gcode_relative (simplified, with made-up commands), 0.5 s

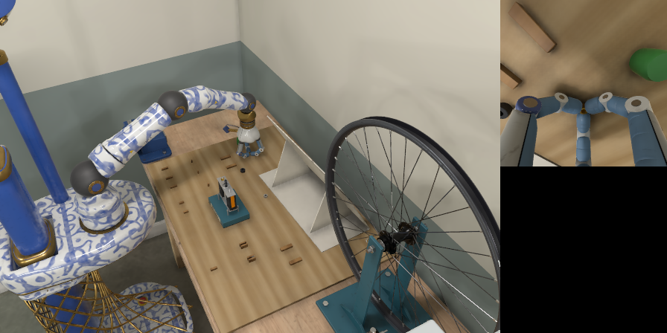R 656 150 11, 0 -1 -100, 95 32 0, 6, tips 0 -11 132, 10 5 132, -10 5 132. Base. Camera 127 -1099 1140, 29 69 -66, 90 -42 -4

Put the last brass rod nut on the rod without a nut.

G91 G1 X-13.1 Y-20.1 Z39.6 A0.0 B0.0 C-3.1 S0.0
